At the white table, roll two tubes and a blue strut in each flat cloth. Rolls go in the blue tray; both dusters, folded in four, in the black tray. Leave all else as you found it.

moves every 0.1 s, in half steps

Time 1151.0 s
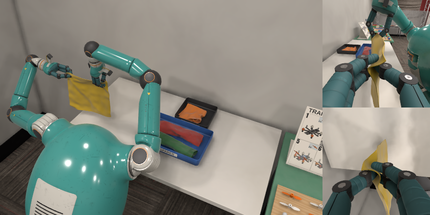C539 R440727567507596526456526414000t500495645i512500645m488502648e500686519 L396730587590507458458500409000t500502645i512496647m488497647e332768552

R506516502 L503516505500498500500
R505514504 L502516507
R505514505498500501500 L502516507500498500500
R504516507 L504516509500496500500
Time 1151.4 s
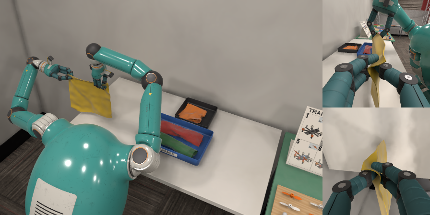C539 R441730568506597524456524413000t500495645i512500645m488502648e502688520 L397733589591507459459500409000t500502645i512496647m488497647e332770551

R506516510 L505514512
R506516514 L507514512499496502500
R508516517 L508514515501494502500
R510514517 L508512517502494501500e499496502
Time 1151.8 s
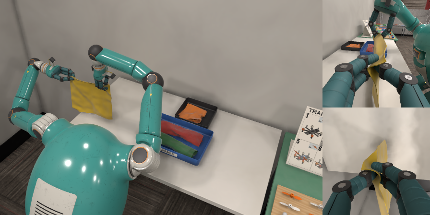C539 R442734571506597524456524413000t500495645i512500645m488502648e503691521 L398737591592508462462500407000t500502645i512496647m488497647e333771551

R509510519 L509510519502494501500
R509508519 L509508519
R511508520 L509506521499496502500
R512506522e498502501 L510504522499494502500
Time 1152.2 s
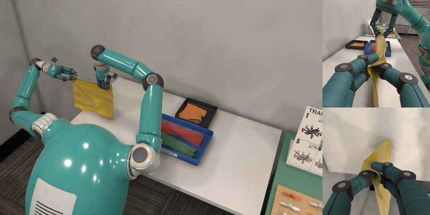C539 R445736575506597524456524413000t500495645i512500645m488502648e503693522 L400739596593509465465500406000t500502645i512496647m488497647e333770552

R510504524 L510504522
R510502524 L510502524502496501500
R512504524 L512502524501494502500
R512506522 L512504524499494502500
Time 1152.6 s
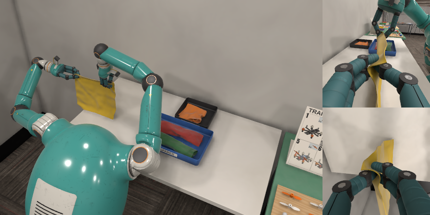C539 R447736580506597524456524413000t500495645i512500645m488502648e503694523 L402739601594511469469500405000t500502645i512496647m488497647e335768555

R512504522 L510504522500494500500
R512502524 L510502524502494501500
R512502524 L512504524501494502500
R512504524 L512504524499494502500
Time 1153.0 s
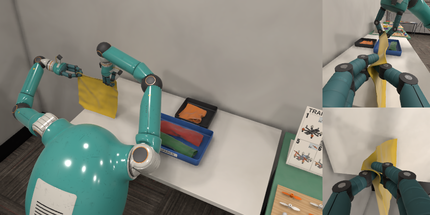C539 R450737585506597524456524413000t500495645i512500645m488502648e502696524 L405740606595512473472500404000t500502646i512496647m488497647e337767557

R512504524 L512502524500494500500
R510506524 L510504524500492500500
R510508522 L510506522501492502500
R510510522 L510510522501494502500
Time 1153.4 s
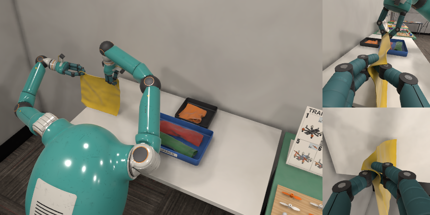C539 R452738590506597524456524413000t500495645i512500645m488502648e500698525 L407741611597513477477500403000t500502646i512496647m488497647e338767559

R510510522 L509512521501494502500
R510514522 L509514519499494502500
R509516519 L509516519499494504500
R510518517 L509516519501494504500
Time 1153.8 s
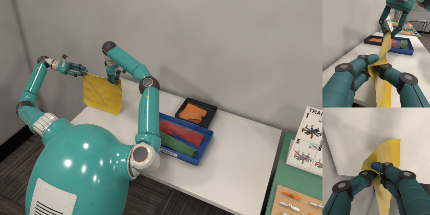C539 R454741595506597524456524413000t500495645i512500645m488502648e499701527 L410744615597515481481499402000t500502646i512496647m488497647e340767560

R510518517 L508516517501494502500
R508518517e495506503 L508518515
R508518517 L508518515499496502500
R506518514 L506518514501496502500
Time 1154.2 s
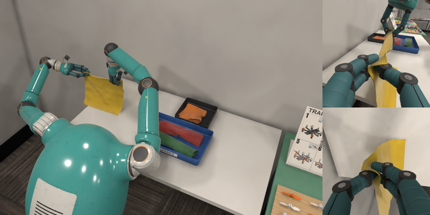C539 R456745598506597524456524413000t500495645i512500645m488502648e498702527 L411748618597516484484500401000t500502646i512496647m488497647e341767561

R507522512 L506520514501496502500
R507520512 L506520514501496502500
R507520512 L505520512499496502500
R506520510 L504520509499496502500
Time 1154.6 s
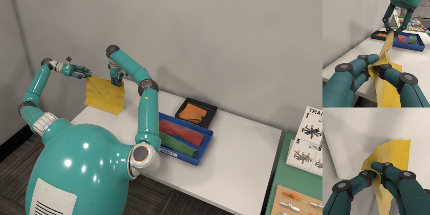C539 R457749601506597524456524413000t500495645i512500645m488502648e498705529 L413752622597518487487500401000t500502646i512496647m488497647e342768561

R504520509 L504520509
R504518509 L504520509501498502500
R504518507 L504518507
R504518507 L504518507499498502500
